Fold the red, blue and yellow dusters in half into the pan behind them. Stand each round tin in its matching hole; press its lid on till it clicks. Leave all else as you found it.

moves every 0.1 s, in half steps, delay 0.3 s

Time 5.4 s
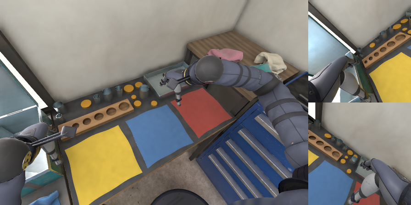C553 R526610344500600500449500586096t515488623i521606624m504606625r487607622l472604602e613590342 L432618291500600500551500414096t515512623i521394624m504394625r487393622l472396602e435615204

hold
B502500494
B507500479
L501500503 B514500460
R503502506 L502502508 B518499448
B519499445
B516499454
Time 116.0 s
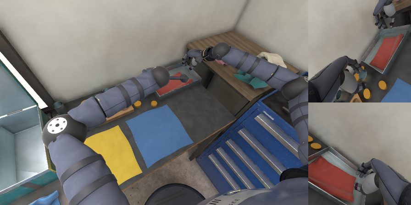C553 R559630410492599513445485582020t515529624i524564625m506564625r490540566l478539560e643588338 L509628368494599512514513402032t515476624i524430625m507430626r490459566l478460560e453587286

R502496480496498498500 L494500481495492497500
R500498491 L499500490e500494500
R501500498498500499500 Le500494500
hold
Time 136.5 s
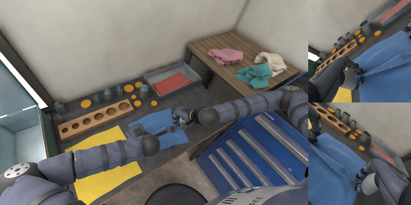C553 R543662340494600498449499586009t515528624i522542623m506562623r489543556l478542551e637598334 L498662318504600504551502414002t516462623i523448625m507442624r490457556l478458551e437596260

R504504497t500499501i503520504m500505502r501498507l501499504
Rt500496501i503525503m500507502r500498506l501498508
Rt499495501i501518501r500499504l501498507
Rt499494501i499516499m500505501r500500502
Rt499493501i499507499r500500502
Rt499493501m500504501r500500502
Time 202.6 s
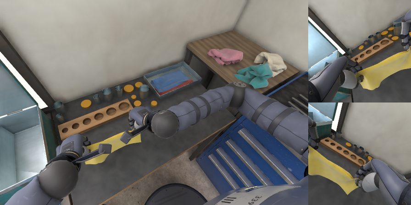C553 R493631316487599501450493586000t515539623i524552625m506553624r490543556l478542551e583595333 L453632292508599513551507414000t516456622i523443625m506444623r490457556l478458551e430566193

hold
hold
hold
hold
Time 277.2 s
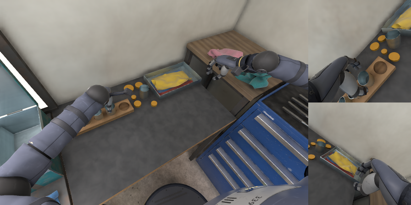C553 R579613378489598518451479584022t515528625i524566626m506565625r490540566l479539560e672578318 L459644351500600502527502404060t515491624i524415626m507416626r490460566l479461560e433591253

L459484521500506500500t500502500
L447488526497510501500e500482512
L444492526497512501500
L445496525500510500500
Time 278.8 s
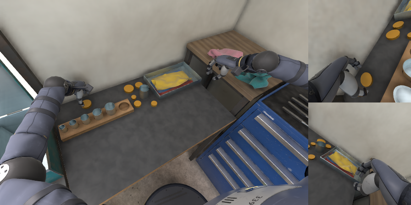C553 R579613378489598518451479584022t515528625i524566626m506565625r490540566l479539560e672577318 L424654364500600500505500400065t515493624i524414626m507413626r490460566l479461560e438593262

L500528500
L500516500
L500508500
hold
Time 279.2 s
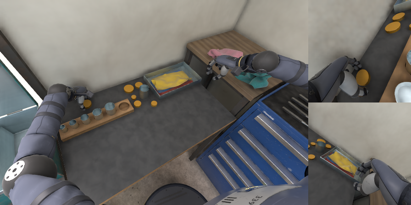C553 R579613378489598518451479584022t515528625i524566626m506565625r490540566l479539560e672577318 L423661364500600500504500400065t515493624i524414626m507413626r490460566l479461560e440597264

hold
Lt500495500i500503500m500504500
Lm500505500
Lt500495500i500503500m500505500
Lt500495500i500504500m500505500
Lt500496500m500505500
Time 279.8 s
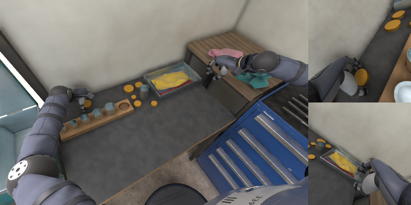C553 R579613378489598518451479584022t515528625i524566626m506565625r490540566l479539560e672577318 L423662364500600500505500400062t515491624i524415626m507415626r490460566l479461560e441597264

Lt500496500i500504500m500505500
Lt500496500i500505500m500506500
Lt500496500i500505500m500506500
Lt500501500i500506500m500501500
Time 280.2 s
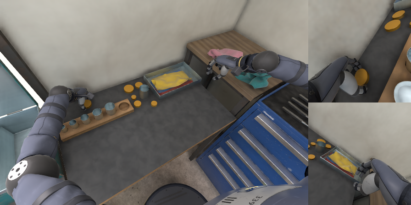C553 R579613378489598518451479584022t515528625i524566626m506565625r490540566l479539560e672577318 L423662364500600500505500400051t515486624i524419626m507421626r490460566l479461560e441597264

Lt500497500i500502500m500502499
Lt501488499i499504499m499506498r500500498l500500498
Lt502480496i499507498m499509497r500500497
Lt502478496i499509498m499510497l501500497
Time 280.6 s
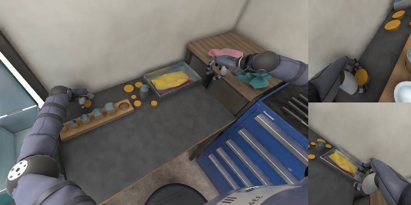C553 R580613378489598518451479584022t515528625i524566626m506565625r490540566l479539560e672577318 L423662364500600500505500400048t515486625i524424626m507423626r490460566l479461560e441597264

Li499511498m500511497r500500497
Lr500500497l501499497
Lt501479496
Lr500500497l500500498
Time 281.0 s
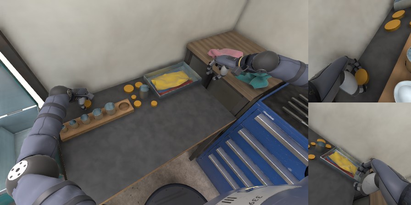C553 R579613378489598518451479584022t515528625i524566626m506565625r490540566l479539560e672577318 L423662364500600500505500400045t515483624i524424625m506424625r490460562l479461557e441597264

Lt500479496l500500498
Lr500499497l500500498
L500498500
L500492500l500499498
L503484499
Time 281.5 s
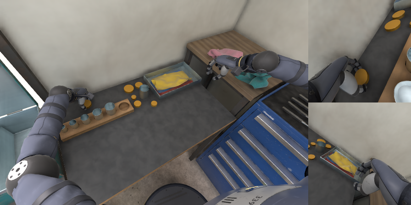C553 R579613378489598518451479584022t515528625i524566626m506565625r490540566l479539560e672577318 L423662364500600500505500400045t515483624i524424625m506424625r490460559l479460553e441597264

L504472497r499499499e487480491
L506462497
L513450498500498500500l500499499
L523446499500496500500r500499499
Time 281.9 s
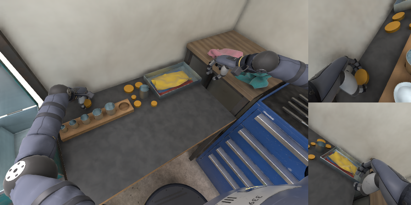C553 R579613378489598518451479584022t515528625i524566626m506565625r490540566l479539560e672577318 L424659364500600500504500400044t514483624i524424625m506424625r490459557l478459552e439595263

L532448499500494500500
L539456499500494500500
L542468494500492500500
L545476488500490500500
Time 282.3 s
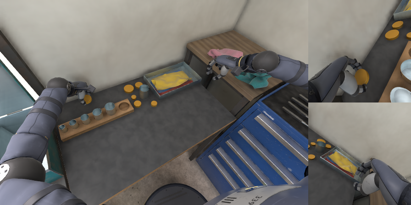C553 R579613378489598518451479584022t515528625i524566626m506565625r490540566l479539560e672578318 L429648364500600500507500400044t514483624i524424625m506424625r490458556l478458551e436590260

L548480483500488500500
L553484479498488499500
L556490476498488499500
L557494474500490500500
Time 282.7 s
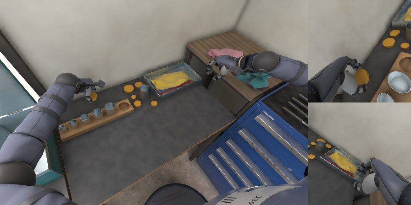C553 R579613378489598518451479584022t515528625i524566626m506565625r490540566l479539560e672578318 L438642361499600501515501401044t514483624i524424625m506424625r490458556l478458551e434588257

L556498474
L551502473e496498491
L545508477e497496494
L537512482e499502497
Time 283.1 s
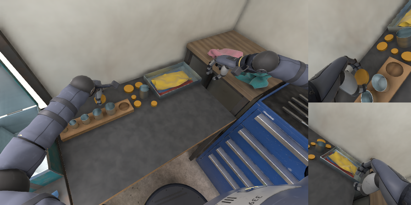C553 R580613378489598518451479584022t515528625i524566626m506565625r490540566l479539560e672578318 L451640356499600501521501402044t514483624i524424625m506424625r490458556l478458551e433588254

L525514488e501508498
L513512493
hold
hold
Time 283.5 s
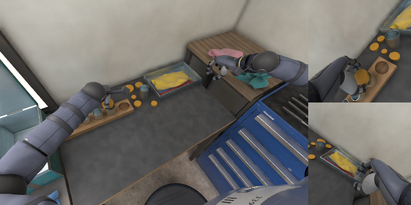C553 R580613378489598518451479584022t515528625i524566626m506565625r490540566l479539560e672578318 L459643352499600500522501402044t514483624i524424625m506424625r490458556l478458551e432589253

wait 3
L500502500
L500504500
L500508500
L500508500
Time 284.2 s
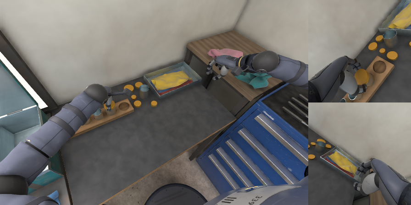C553 R579613378489598518451479584022t515528625i524566626m506565625r490540566l479539560e672578318 L459644351499600500521500402044t514483624i524424625m506424625r490458556l478458551e432589253

L500506500
L500506500
L501506498
L501508498
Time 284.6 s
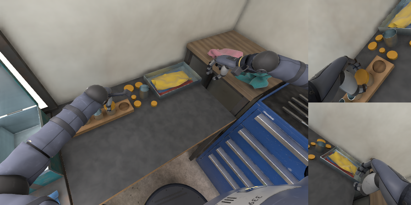C553 R579613378489598518451479584022t515528625i524566626m506565625r490540566l479539560e672578318 L459645352499600500521500402044t514483624i524424625m506424625r490458556l478458551e433590253

L500506500
L500506500
hold
hold
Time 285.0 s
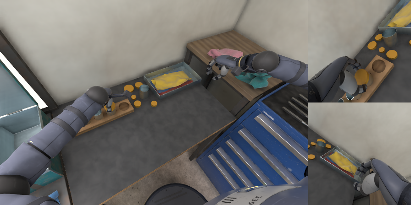C553 R579613378489598518451479584022t515528625i524566626m506565625r490540566l479539560e672578318 L459647351499600500521500402044t514483624i524424625m506424625r490458556l478458551e433590253

hold
L500502500t503470492i498515497m500515496
Lt504465489i498518496m500518495
L500504500t504464489i498519496m500519495r500499500
L500506500
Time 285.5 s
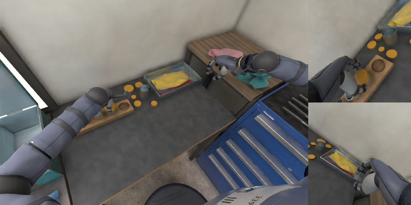C553 R579613378489598518451479584022t515528625i524566626m506565625r490540566l479539560e672578318 L459647351499600500521500402044t514483624i524424625m506424625r490458556l478458551e433591253

L500508500
hold
hold
hold
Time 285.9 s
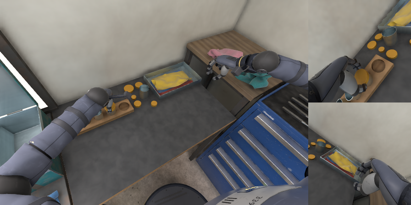C553 R580612378489598518451479584022t515528625i524566626m506565625r490540566l479539560e672578318 L459648352499600501521501402043t515483624i524425625m507424625r490457556l478458551e433591253

hold
L498510499
L498512499
L498514499
L498516499
hold
L498518499
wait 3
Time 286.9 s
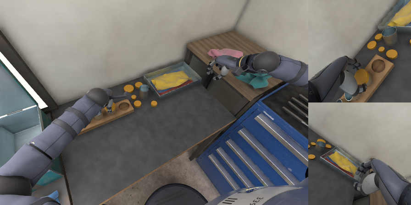C553 R580612378489598518451479584022t515528625i524566626m506565625r490540566l479539560e672578318 L459648352499600501521501402043t515483624i524425625m507424625r490457556l478458551e433591253

L498514499
L499510497
L498506499
L498502499
L500498500
L500494500
L500488500t504467490i498516496m499517495
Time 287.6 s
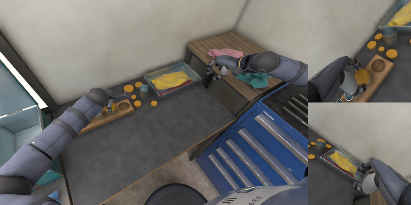C553 R580613378489598518451479584022t515528625i524566626m506565625r490540566l479539560e672578318 L459648352499600500521501402043t515483624i524425625m507424625r490457556l478458551e433591253

L500486500t503474494i498513498m499513497
L501488498
L501488498
L500490500i499514497m500514496
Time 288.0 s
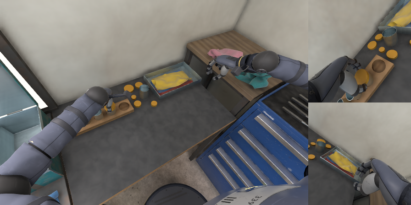C553 R579613378489598518451479584022t515528625i524566626m506565625r490540566l479539560e672578318 L459646352499600500521500402044t516483624i524425625m506424626r490457556l478458551e433590253

L500492500
hold
hold
Lt501472493m500514496
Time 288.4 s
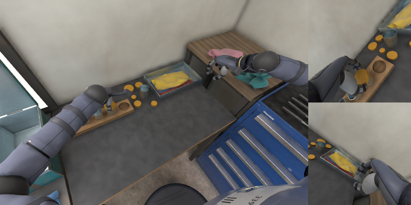C553 R579613378489598518451479584022t515528625i524566626m506565625r490540566l479539560e672578318 L459644351499600500521500402044t516483624i524425626m506424626r490457556l478458551e432590253

Lt502468491i498516496m500516495
Lt502465490i498518496m500518495
Lt503463489m499518494
hold
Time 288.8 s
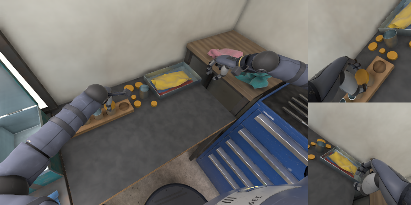C553 R579613378489598518451479584022t515528625i524566626m506565625r490540566l479539560e672578318 L459644351499600500521500402044t515483624i524425625m507424626r490457556l478458551e432590253

L500500500501498503500t502471492i498514497m499515496r500500499
L500502500t502474493i498513497m500513496
L503504499501500503500
L500506500
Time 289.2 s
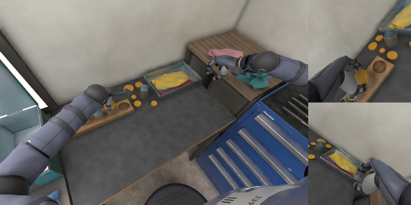C553 R579613378489598518451479584022t515528625i524566626m506565625r490540566l479539560e672578318 L459644351499600500522501402044t515483624i524425625m506424626r490457556l478458551e432590253

L500508500t502471493m500514496
L500510500t502468492i499515497m500516496
L500510500t502465490i498517497m500517495
L500510500t503463489i498518496m500518494
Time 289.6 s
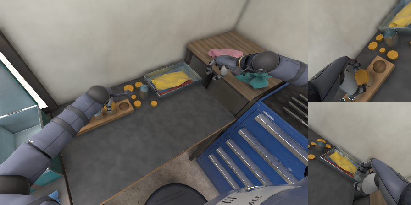C553 R579613378489598518451479584022t515528625i524566626m506565625r490540566l479539560e672578318 L459645352497600501522501402044t515483624i523425625m506424626r490457555l478458551e433590253

L501508498t503467491i498517497m499517495
L501506498t502474494i499513497m499514496
hold
Lt503470492i498515496m500515495
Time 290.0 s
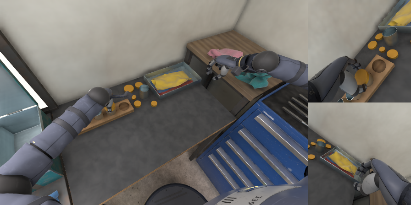C553 R579613378489598518451479584022t515528625i524566626m506565625r490540566l479539560e672578318 L459648351497600501522501402044t514483624i524425626m506424626r490457555l478458551e433591253

Lt503466491i498516497m500517495
Lt504463489i498518496m500518494
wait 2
L500502500t501481497i499509499m500510498
Lt499500500i499500500m499500500
Lt500501500i500498500m500499500
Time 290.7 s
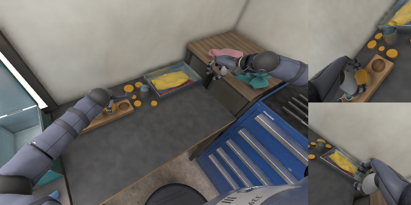C553 R579613378489598518451479584022t515528625i524566626m506565625r490540566l479539560e672578318 L459648351497600501522501402044t514483624i524425625m507424626r490457555l478458551e433591253

L500502500t500502500i500497500m500497500
Lt501503500i500496500m500496500
Lt501507500i500493500m500492500r500501502l500501501
Lt501508500i500492500m500492500r500502506l501502505
Lt500505500r500501504l500501504
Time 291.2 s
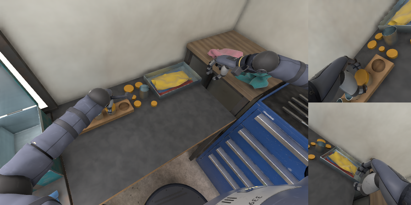C553 R579613378489598518451479584022t515528625i524566626m506565625r490540566l479539560e672578318 L459648351497600501522501402052t514487624i524421626m506420626r490457555l478458551e433592253

Lr500503504l501502504
Lr500501505l500501504
Ll501501504
Lt500499500l500499503
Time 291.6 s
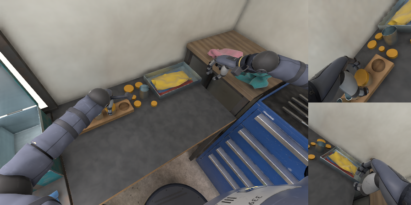C553 R580613378489598518451479584022t515528625i524566626m506565625r490540566l479539560e672578318 L459648351497600501522501402065t515493624i524414626m507413626r490459560l478460555e433592253

L500494500r500500502l500500502
L500488500m500500499l500500501
L500478500
L500472500
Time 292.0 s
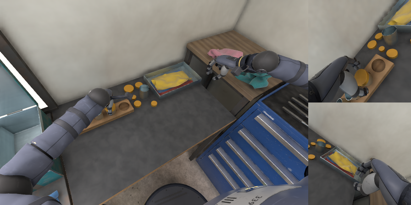C553 R579613378489598518451479584022t515528625i524566626m506565625r490540566l479539560e672578318 L459648351497600501522501402064t515493624i524414626m507413626r490460565l478461559e433591253

L500476500
hold
hold
hold
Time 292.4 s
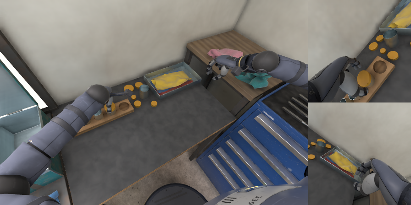C553 R579613378489598518451479584022t515528625i524566626m506565625r490540566l479539560e672578318 L459643352497600501522501402064t515493624i524414626m507413625r490460566l478461560e433590253

L511496513498506499500t500491500i500507500m500508500e505492516
L525494530498510499500t500488500i500511500m500512500
L538494544500514500500t500488500i500511500m500512500
L547496551500518500500t500496500i499502500m500501500
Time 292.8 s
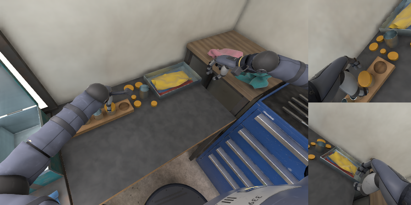C553 R579612378489598518451479584022t515528625i524566626m506565625r490540566l479539560e672578318 L460642353498600500520501402061t515491624i524415626m507415625r490460566l478461560e433589255

L545498550500518500500t501486498i499507499m500506499r500499498l500499498
L541502545500516500500t500501500i500502500m499500500r500500501l501500500
L541506545500514500500t501491498i500508499m500507499r500500499l501500499
L543508546500514500500t500504501i500499500m500500501r500500501l500500501
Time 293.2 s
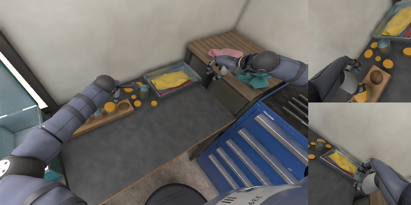C553 R580613378489598518451479584022t515528625i524566626m506565625r490540566l479539560e672578318 L469641363498600500508500400040t515479624i523425626m507424625r490460565l478461559e438589265

L540512543501514503500i500499500
L538516539501512503500l500500501e533502539
L533522532502510501500e530504532
L526526523502508501500t500501500
